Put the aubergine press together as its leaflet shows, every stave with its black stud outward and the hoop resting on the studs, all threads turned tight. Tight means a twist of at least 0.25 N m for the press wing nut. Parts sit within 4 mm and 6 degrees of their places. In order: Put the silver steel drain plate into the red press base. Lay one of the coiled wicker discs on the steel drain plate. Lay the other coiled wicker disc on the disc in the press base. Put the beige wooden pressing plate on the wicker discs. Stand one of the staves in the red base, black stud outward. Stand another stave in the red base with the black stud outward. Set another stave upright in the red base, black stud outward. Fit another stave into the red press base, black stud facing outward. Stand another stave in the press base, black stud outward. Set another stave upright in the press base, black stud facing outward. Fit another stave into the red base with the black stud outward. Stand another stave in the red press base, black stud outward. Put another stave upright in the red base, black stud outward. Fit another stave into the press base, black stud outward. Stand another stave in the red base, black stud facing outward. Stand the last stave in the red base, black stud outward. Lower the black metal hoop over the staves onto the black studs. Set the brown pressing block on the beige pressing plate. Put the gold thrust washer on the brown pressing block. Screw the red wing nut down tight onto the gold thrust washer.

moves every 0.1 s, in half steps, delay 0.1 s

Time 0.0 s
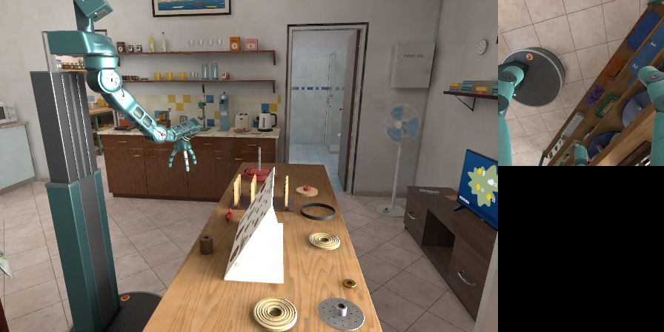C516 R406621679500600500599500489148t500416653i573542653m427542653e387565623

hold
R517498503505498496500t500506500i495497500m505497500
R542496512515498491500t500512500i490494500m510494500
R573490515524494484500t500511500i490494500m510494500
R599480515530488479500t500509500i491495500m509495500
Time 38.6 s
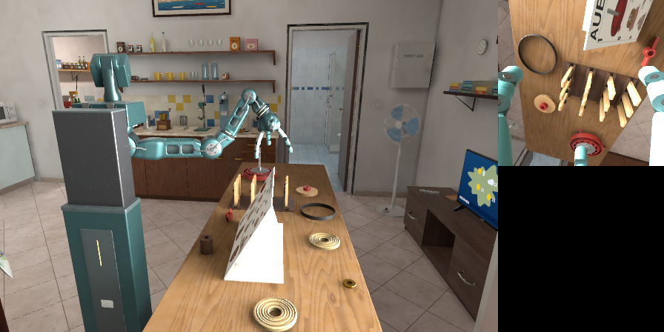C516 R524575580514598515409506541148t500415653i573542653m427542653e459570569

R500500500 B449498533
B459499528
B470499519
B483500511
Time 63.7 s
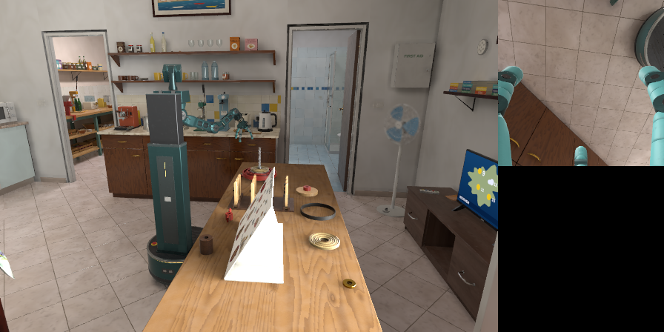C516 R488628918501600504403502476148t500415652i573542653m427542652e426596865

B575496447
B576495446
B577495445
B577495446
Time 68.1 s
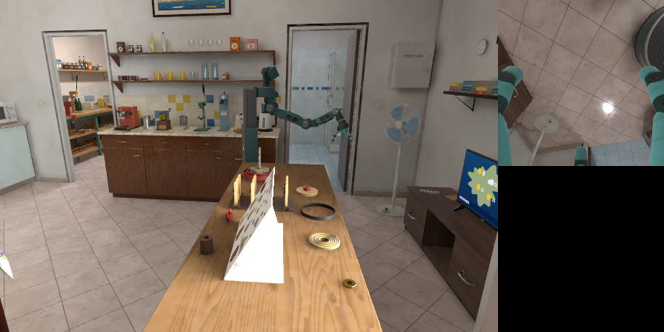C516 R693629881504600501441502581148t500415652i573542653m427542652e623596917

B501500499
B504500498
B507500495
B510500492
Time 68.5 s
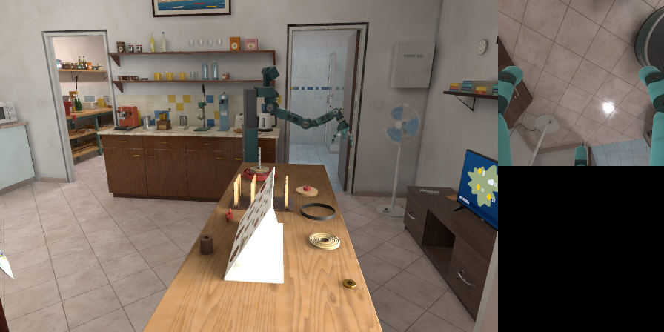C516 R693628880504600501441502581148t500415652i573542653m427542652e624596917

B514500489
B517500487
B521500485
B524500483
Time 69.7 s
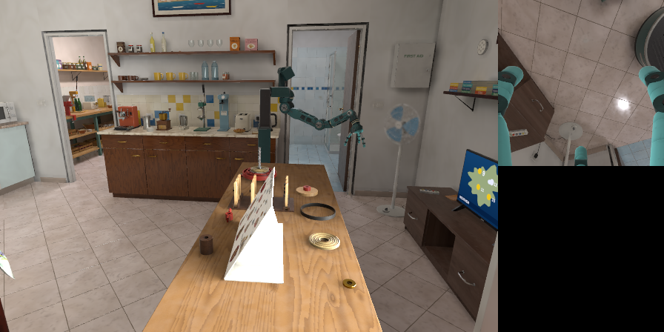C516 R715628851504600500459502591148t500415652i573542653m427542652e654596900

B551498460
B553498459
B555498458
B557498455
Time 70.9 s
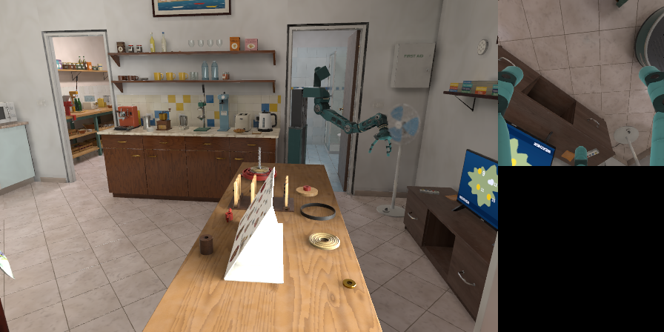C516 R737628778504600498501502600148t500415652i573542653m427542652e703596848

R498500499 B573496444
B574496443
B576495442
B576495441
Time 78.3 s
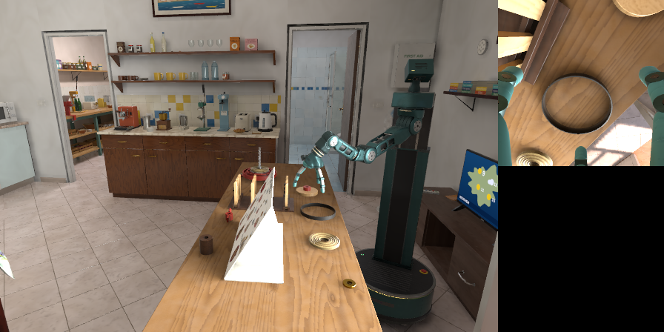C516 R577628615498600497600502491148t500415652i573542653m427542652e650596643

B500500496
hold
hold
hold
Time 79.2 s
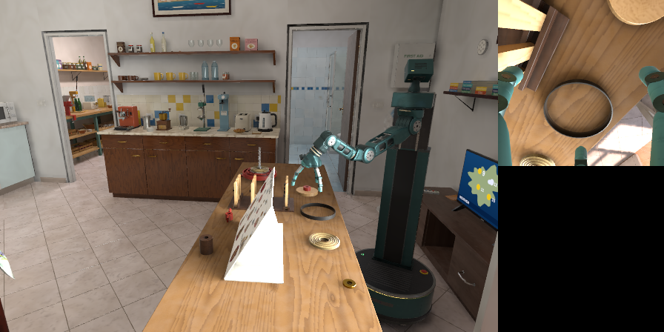C516 R576628617498600497599502489148t500415652i573542653m427542652e650596644

B500500495
B499500495
B499500494
B500500494
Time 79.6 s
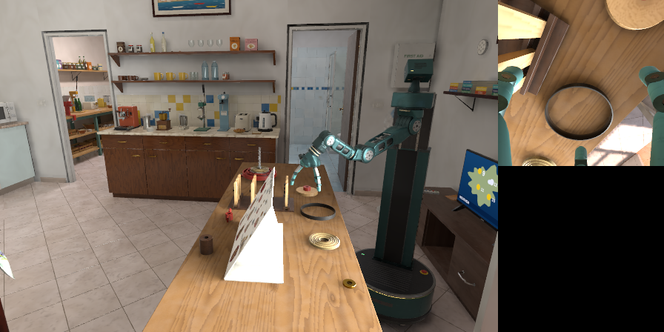C516 R575629619498600497599502488148t500415652i573542653m427542652e649596645

B500500494
B500500494
B500500493
B500500492
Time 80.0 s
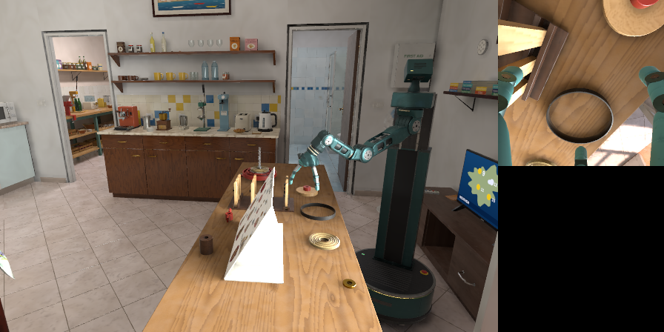C516 R574629622498600497599502486148t500415652i573542653m427542652e648596647

B500500492
B500500492
B500500491
B499500491
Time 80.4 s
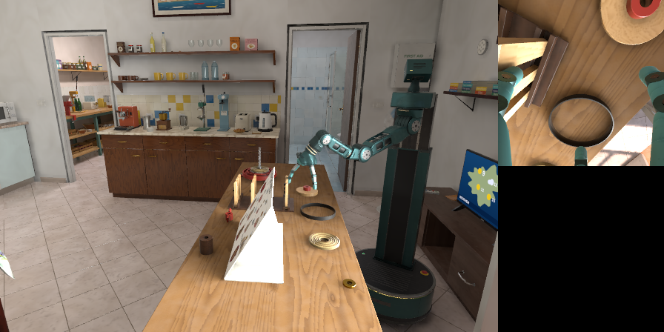C516 R572628626498600497599502483148t500415652i573542653m427542652e647596649

B499500491
B500500491
B500500491
B500500491
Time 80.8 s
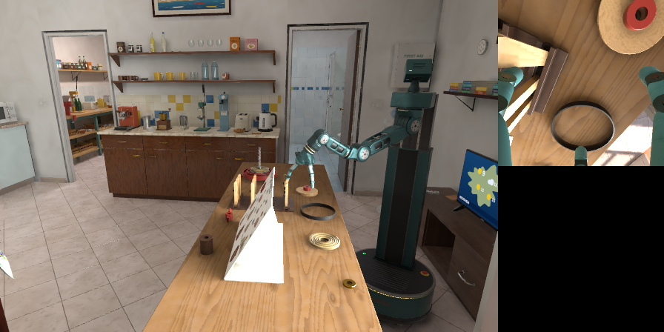C516 R570628630497600497598502481148t500415652i573542653m427542652e646596651

B500500491
B500500491
B499500491
B499500491
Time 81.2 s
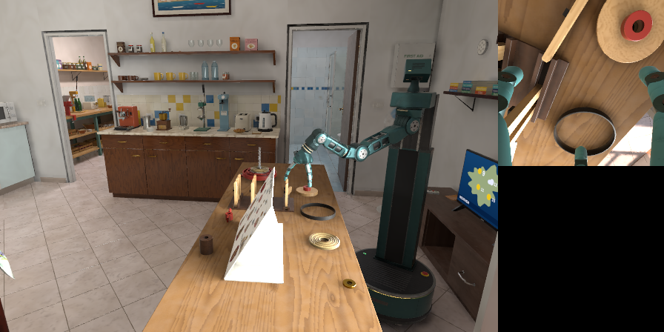C516 R568628635497600497598502478148t500415652i573542653m427542652e644596654

B500500491
B500500491
B500500492
B500500492
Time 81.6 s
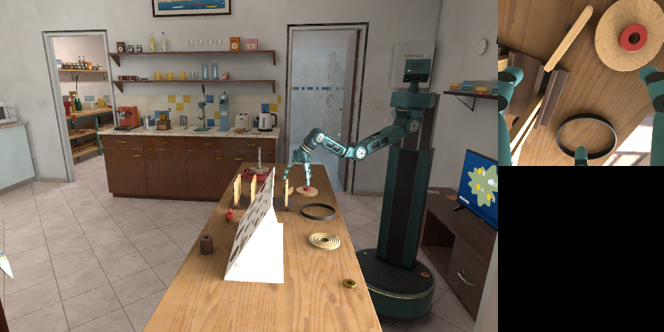C516 R567628639497600497597502476148t500415652i573542653m427542652e644596656

B500500492
B500500492
B500500493
B500500494
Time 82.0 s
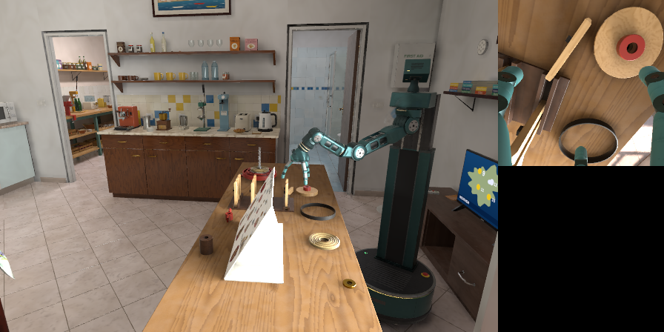C516 R566628643497600497596502474148t500415652i573542653m427542652e643596658

B499500494
B499500494
B500500495
B500500496
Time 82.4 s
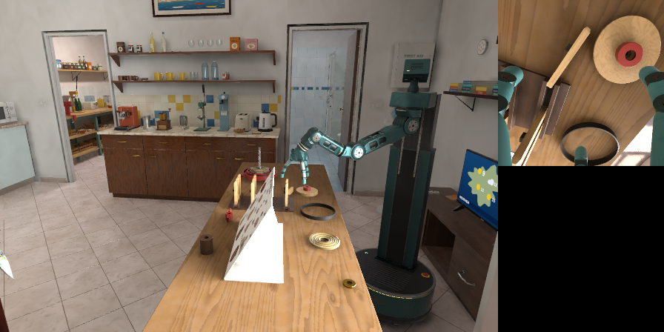C516 R565628647497600497596502472148t500415652i573542653m427542652e642596660

B500500496
B500500496
B500500497
B500500498
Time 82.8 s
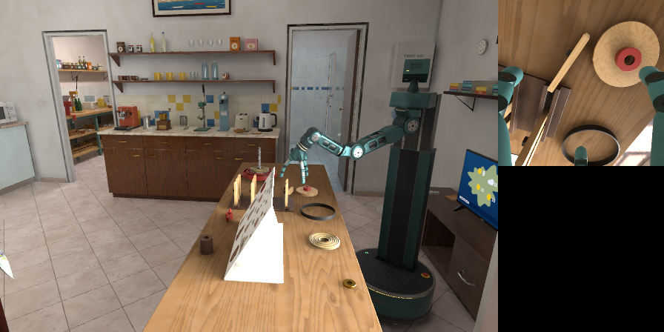C516 R564628648497600497596502471148t500415652i573542653m427542652e642596661

hold
B500500499
B500500499
B500500491
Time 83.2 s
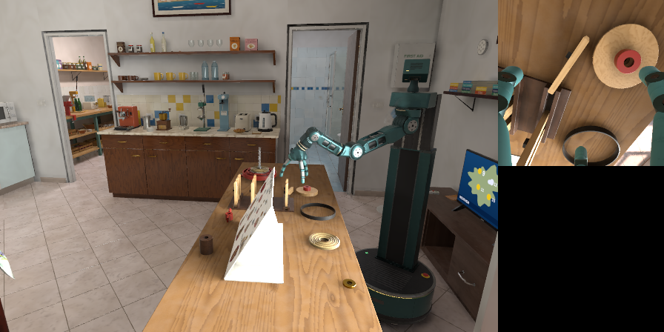C516 R564628649497600497595502470148t500415652i573542653m427542652e642596661

B499500475
R501500503 B499500456
R498500506 B498500443
B498500439
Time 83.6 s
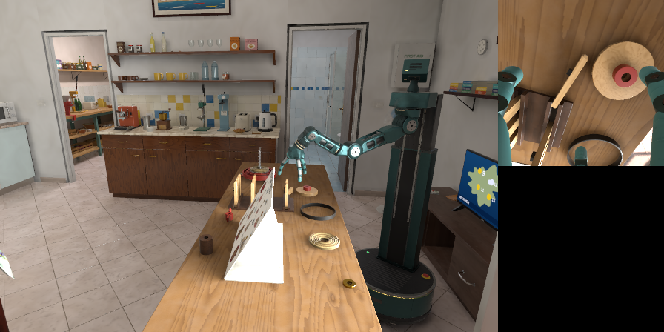C516 R561628664497600498592502462148t500415652i573542653m427542652e639596672

B498500443
B499500455
B499500473
R500500496
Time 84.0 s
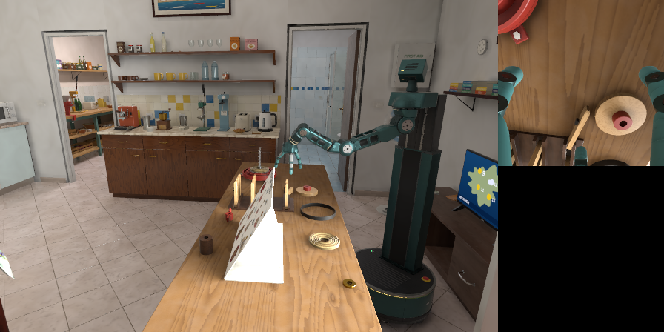C516 R558629692497600498585502448148t500415652i573542653m427542652e636596686

R502500494 B501500502
R500500496 B503500506
B504500507
B504500509
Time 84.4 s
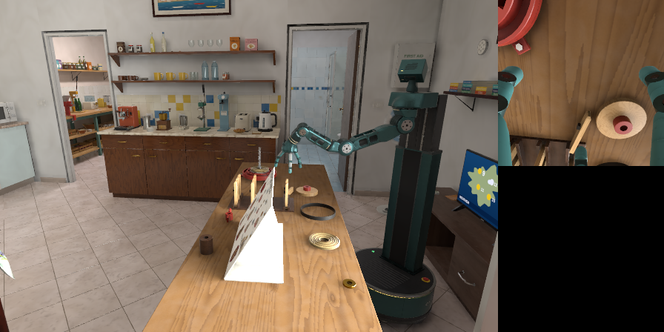C516 R558628691496600498585502448148t500415652i573542653m427542652e636596684

B505500510
B506500512
B508500513
B508500515
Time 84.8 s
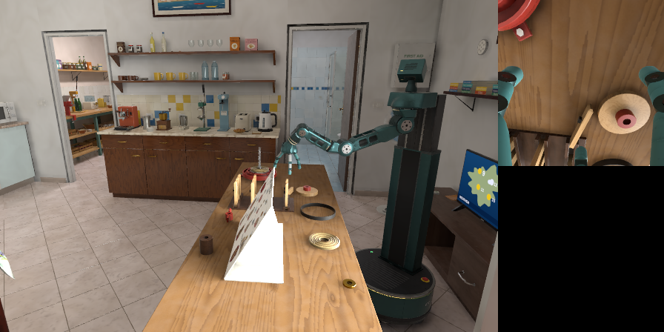C516 R556628684497600498587502451148t500415652i573542653m427542652e634596679

B509500516
B509500517
B510500517
B510500518
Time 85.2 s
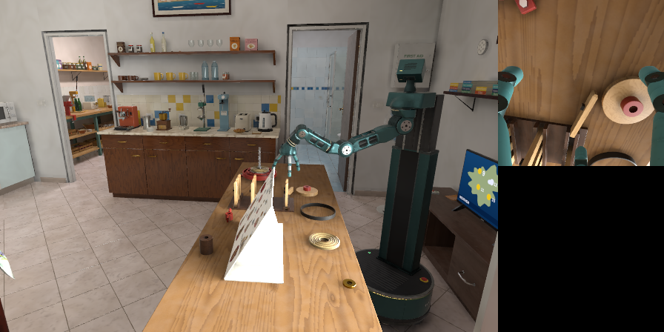C516 R554629675497600498589502454148t500415652i573542653m427542652e632596674

B510500518
B509500518
B509500516
B509500516
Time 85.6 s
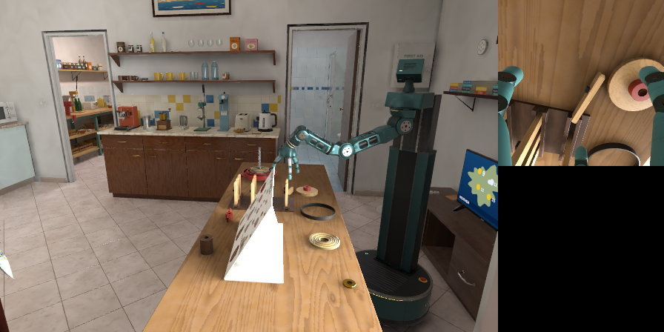C516 R552629662497600498592502460148t500415652i573542653m427542652e630596665

B508500515
B507500514
B507500511
B506500510
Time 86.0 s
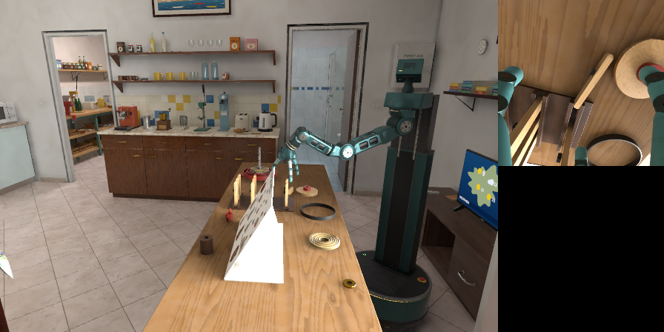C516 R551629653497600497593502464148t500415652i573542653m427542652e629596659

B505500508
B503500506
B502500504
hold
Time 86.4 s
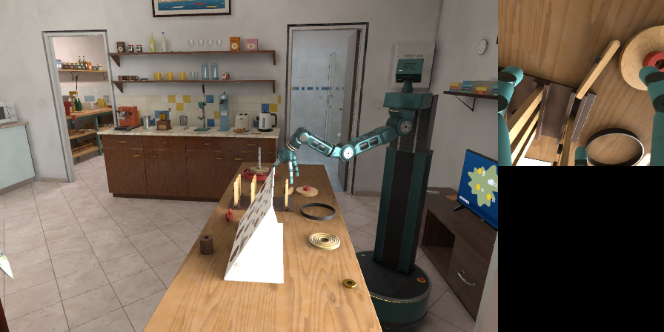C516 R550629647497600497594502466148t500415652i573542653m427542652e628596656

hold
hold
B501500501
B502500502
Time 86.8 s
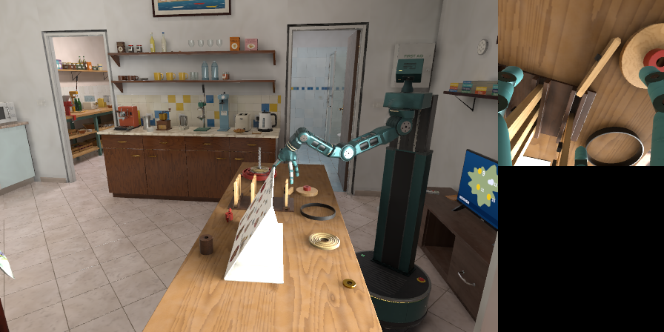C516 R550629647497600497594502466148t500415652i573542653m427542652e628596656

B502500503
B502500503
B502500504
B502500505
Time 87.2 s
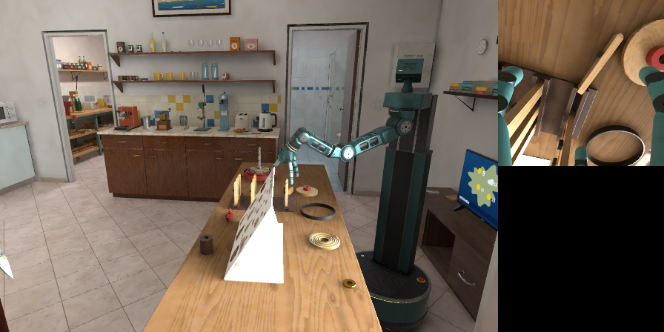C516 R550629645497600497594502467148t500415652i573542653m427542652e628596654

B502500505
B503500505
B503500506
B504500507
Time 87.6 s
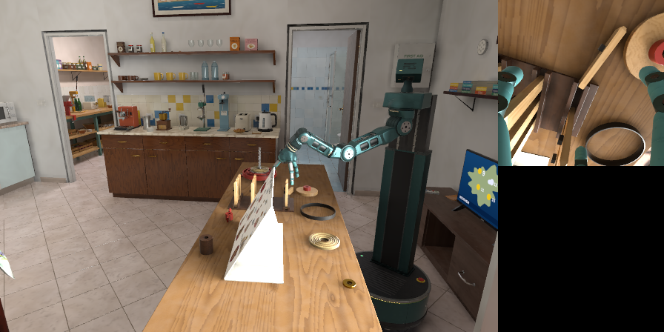C516 R550629641497600497595502468148t500415652i573542653m427542652e627596652

B504500507
B504500507
B504500508
B504500508
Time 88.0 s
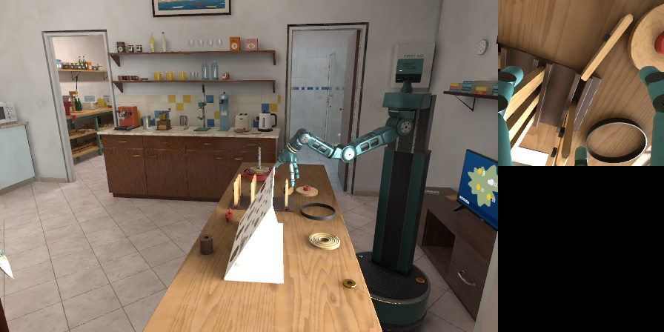C516 R550629637497600497595502470148t500415652i573542653m427542652e627596650

B505500508
B505500508
B505500509
B505500509
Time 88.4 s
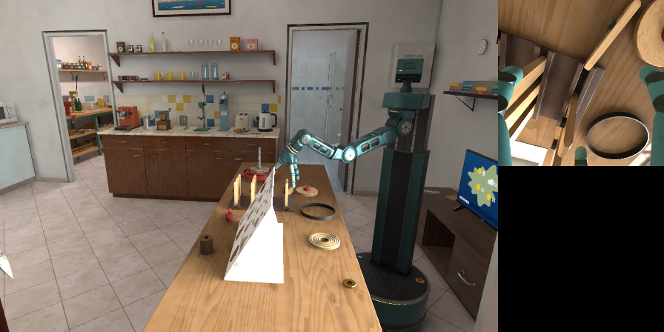C516 R549629632497600497596502473148t500415652i573542653m427542652e627596646

B505500509
B505500509
B505500509
B505500509
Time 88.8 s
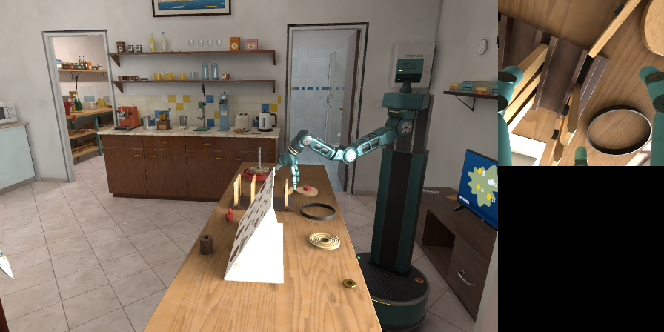C516 R549629625497600497597502475148t500415652i573542653m427542652e626596642

B505500509
B505500509
B505500509
B505500509
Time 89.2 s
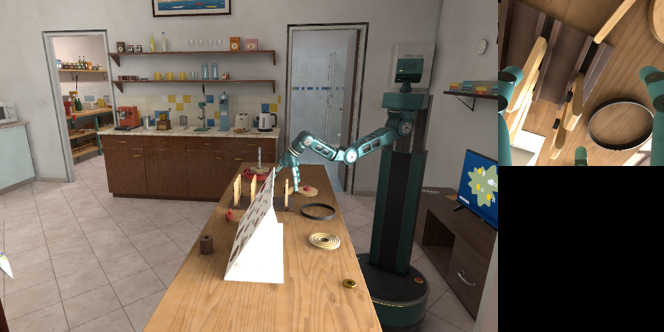C516 R550629619497600497598502478148t500415652i573542653m427542652e626596637

B505500509
B504500508
B504500508
B504500508
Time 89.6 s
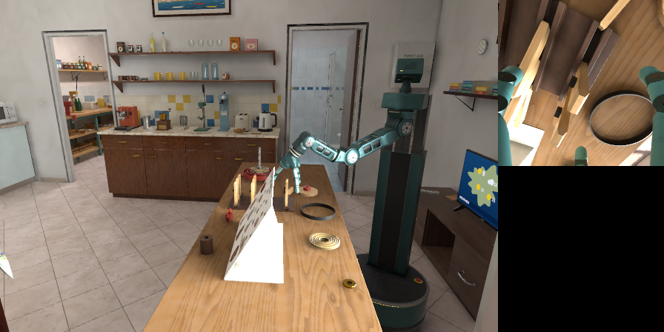C516 R550629613497600497598502481148t500415652i573542653m427542652e626596634

B505500508
B504500507
B504500506
B503500506
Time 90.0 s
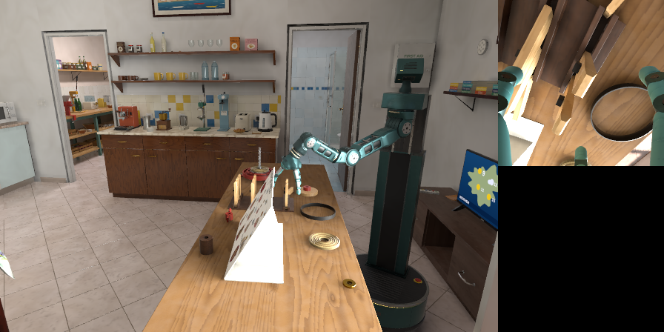C516 R550629608498600497598502483148t500415652i573542653m427542652e626596630

B503500506
B503500505
B503500505
B502500504
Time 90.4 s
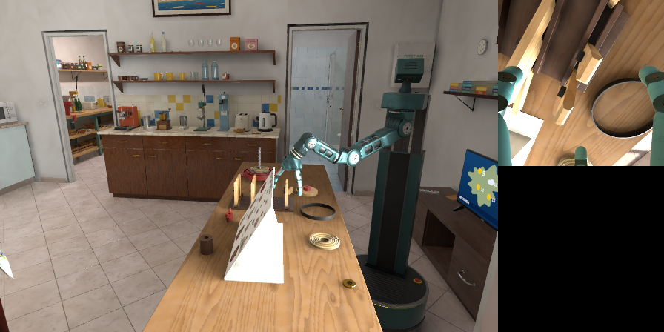C516 R551628605498600497599502484148t500415652i573542653m427542652e626596629

B502500504
B502500503
hold
B501500501
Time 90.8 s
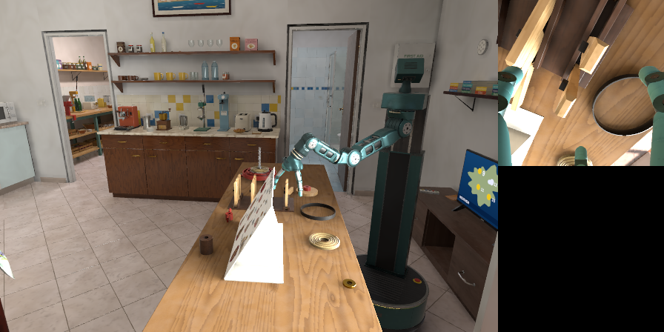C516 R551629603498600497599502485148t500415652i573542653m427542652e626596627

hold
B500500501
B504500509
B514500525
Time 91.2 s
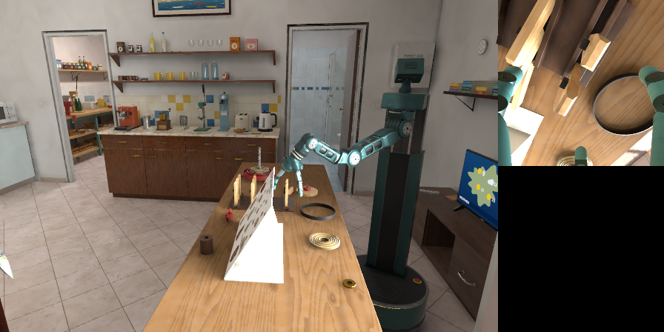C516 R551628601498600497599502486148t500415652i573542653m427542652e626596625

R500500496 B524501543
B530502555
R500506488 B530502555
R502500497 B525501544
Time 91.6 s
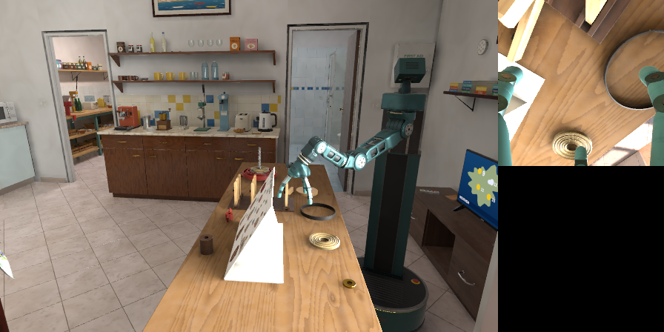C516 R558629568498600497600502501148t500415652i573542653m427542652e628596604

B515501526
R501494510
R498496511
R497498508
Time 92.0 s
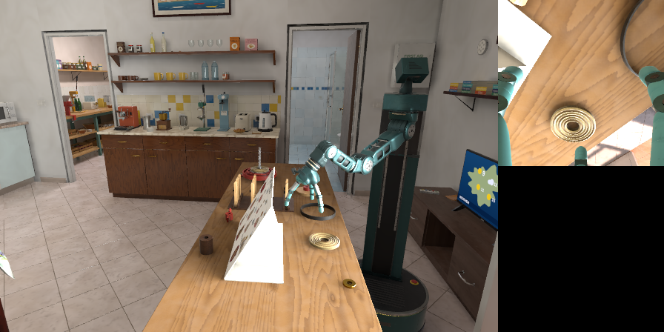C516 R561629558498600497600502505148t500415652i573542653m427542652e629596596

hold
hold
hold
hold
